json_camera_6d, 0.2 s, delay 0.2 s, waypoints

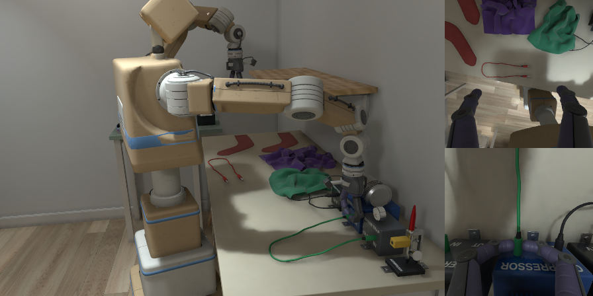R 380 212 1052, 4 95 31, -9 -30 95, 9, tips 0 -14 129, 0 12 130. L 57 -211 1409, 5 95 31, 34 28 -90, 126, tips 0 75 146, 0 -74 147. Base. Camera 581, -5 -95 -31
{"right": {"position": [0.380, 0.212, 1.052], "rotation": [-0.995, 0.069, -0.074, -0.092, -0.304, 0.948], "gripper": 0.009, "thumb": [0.000, -0.014, 0.129], "index": [0.000, 0.012, 0.130]}, "left": {"position": [0.057, -0.211, 1.409], "rotation": [0.939, -0.147, 0.311, 0.341, 0.276, -0.899], "gripper": 0.126, "thumb": [0.000, 0.075, 0.146], "index": [0.000, -0.074, 0.147]}, "base": [0.000, 0.000, 0.000]}

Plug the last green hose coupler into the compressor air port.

{"right": {"position": [0.375, 0.200, 1.047], "rotation": [-0.994, 0.076, -0.080, -0.100, -0.307, 0.947], "gripper": 0.024, "thumb": [0.000, -0.020, 0.129], "index": [0.000, 0.019, 0.130]}, "left": {"position": [0.057, -0.211, 1.409], "rotation": [0.939, -0.145, 0.312, 0.341, 0.276, -0.898], "gripper": 0.126, "thumb": [0.000, 0.075, 0.146], "index": [0.000, -0.074, 0.147]}, "base": [0.000, 0.000, 0.000]}
